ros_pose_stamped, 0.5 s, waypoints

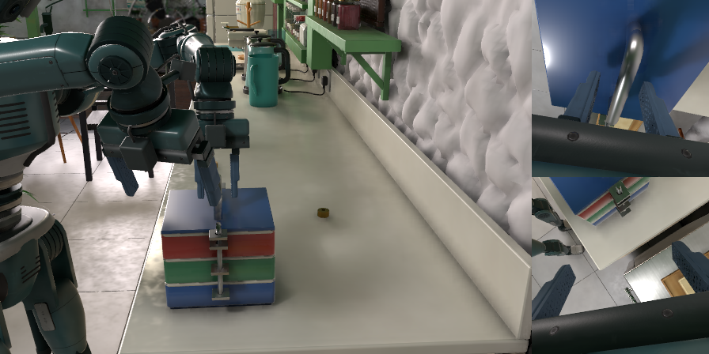R 558 -293 263, 2 43 -90, 100 -3 1, 109. L 536 -75 178, 8 -19 -98, 93 36 0, 45. Base. Camera 877 -932 534, -27 90 -34, 96 28 0
right_pose: {position: {x: 0.5581, y: -0.2928, z: 0.2626}, orientation: {x: -0.697, y: -0.681, z: -0.162, w: 0.154}}
right_gripper: {position: 0.1094}
left_pose: {position: {x: 0.5362, y: -0.0749, z: 0.1782}, orientation: {x: 0.563, y: 0.820, z: -0.056, w: 0.085}}
left_gripper: {position: 0.0452}
base: {forward: 0.0000, left: 0.0000, turn_left: 0.000}

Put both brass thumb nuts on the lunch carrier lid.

left_pose: {position: {x: 0.5361, y: -0.0751, z: 0.2465}, orientation: {x: 0.563, y: 0.820, z: -0.056, w: 0.085}}
